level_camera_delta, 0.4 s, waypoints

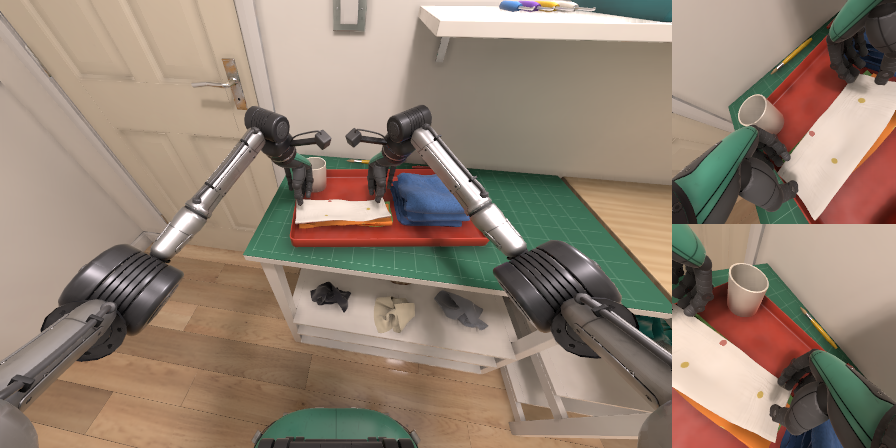R 109 392 478, 0 97 -23, -12 23 97, 29, tips 15 25 125, 21 68 125, 4 69 125, -13 67 121, -28 69 109. L -88 390 465, 0 97 -24, -23 -24 -95, 29, tips 15 -25 124, 21 -68 125, 4 -68 125, -13 -68 122, -28 -68 109. Base. Head 0 36. Camera 456, 0 73 68, 100 0 0

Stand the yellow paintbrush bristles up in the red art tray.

R500497503500500500498t500500500i500500500m500500500r500502500l500501500 L500496502500500500498t500499500i500500501m500500500r500500500l500498500 B500500500
